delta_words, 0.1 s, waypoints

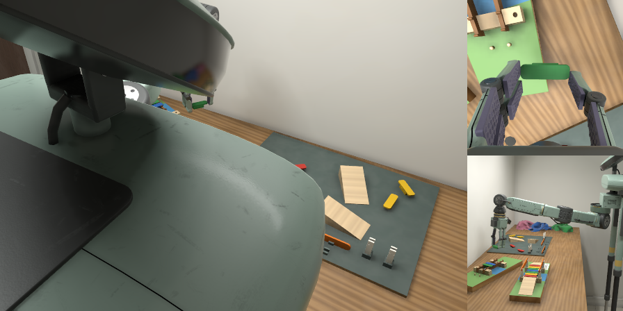R -86 571 1027, -6 99 11, 89 0 46, 57. Base. Camera 693, 1 60 80, 100 -2 0

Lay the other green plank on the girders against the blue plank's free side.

R left 62 up 1 away 17 ccw 5 close 9 B500500500
